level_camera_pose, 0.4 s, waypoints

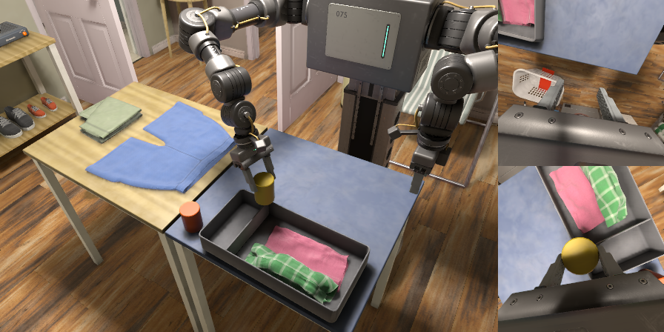R -13 757 768, 26 92 -29, -75 0 -66, 59. L 383 702 689, 0 100 0, 57 0 82, 63. Camera 913, -5 67 74, 100 7 0
R497689442526592471425500434059 L596675422500600500557500582063

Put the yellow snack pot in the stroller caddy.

R471692425525592470425500434057
